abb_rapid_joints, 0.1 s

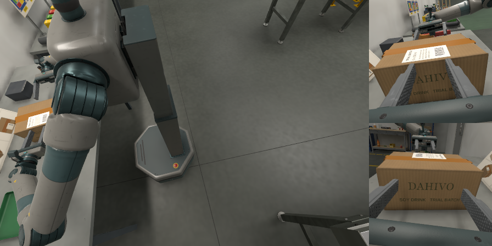R joints 30 38 -25 57 -55 92 -96, 597 -281 109, -1 99 -17, 100 -1 -8, 128. L joints 44 40 -75 92 -30 32 -102, 568 5 131, 10 -98 -17, -99 -10 0, 60. Torso joints 806. Base. Camera -153 550 840, -7 -48 -88, -97 24 -5
T_ROB_R: MoveAbsJ [30.3,38.2,-25.3,56.9,-55.0,91.8,-96.2], vmax, fine, tool0;
T_ROB_R: g_MoveTo 128.0;
T_ROB_L: MoveAbsJ [44.5,40.5,-75.3,92.2,-30.2,31.9,-101.9], vmax, fine, tool0;
T_ROB_L: g_MoveTo 60.2;
Set_torso [805.7];
Set_base [0.0,0.0,0.0];

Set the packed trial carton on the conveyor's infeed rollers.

T_ROB_R: MoveAbsJ [35.2,32.8,-28.7,48.9,-58.7,96.5,-104.9], vmax, fine, tool0;
T_ROB_L: MoveAbsJ [41.5,36.2,-73.6,84.6,-30.3,35.3,-105.9], vmax, fine, tool0;
T_ROB_L: g_MoveTo 100.2;
Set_base [0.0,-0.1,0.0];
